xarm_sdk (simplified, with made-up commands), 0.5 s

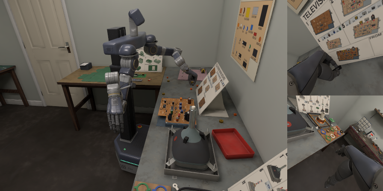R 201 -601 919, 0 0 -100, 50 -86 0, 96, tips 15 -12 123, 21 106 124, 4 106 125, -13 107 122, -28 104 102. L 457 192 834, 1 0 -100, -87 -50 -1, 2, tips 16 -35 125, 16 -59 126, 7 -45 63, -10 -43 56, -22 -42 51. Base. Camera 607 -1210 1443, -36 81 -46, 93 37 -6
right.set_servo_cartesian([200.7, -601.5, 918.7, 180.0, -0.1, 30.2])
right.set_gripper_position(850)
right.move_thumb(15.0, -12.0, 123.1)
right.move_index(21.1, 105.6, 124.2)
right.move_middle(4.0, 106.3, 125.3)
right.move_ring(-12.5, 106.7, 121.6)
right.move_little(-28.1, 104.4, 102.2)
left.set_servo_cartesian([457.3, 192.0, 833.6, -179.6, 0.0, -60.1])
left.set_gripper_position(20)
left.move_thumb(15.7, -34.8, 124.8)
left.move_index(16.3, -58.8, 126.0)
left.move_middle(6.7, -45.1, 62.5)
left.move_ring(-9.8, -42.9, 56.0)
left.move_little(-21.8, -41.8, 50.7)
base.move(0.0, 0.0, 0.0)

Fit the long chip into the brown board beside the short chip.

right.set_servo_cartesian([200.8, -601.9, 918.5, 180.0, -0.1, 30.2])
left.set_servo_cartesian([442.7, 65.2, 833.9, -179.6, 0.0, -68.4])
left.set_gripper_position(0)
left.move_thumb(17.0, -44.1, 122.3)
left.move_index(17.6, -49.9, 122.9)
left.move_middle(6.7, -45.1, 62.4)
left.move_ring(-10.0, -42.4, 55.9)
left.move_little(-21.3, -41.3, 50.9)
base.move(-0.1, -0.2, 0.0)
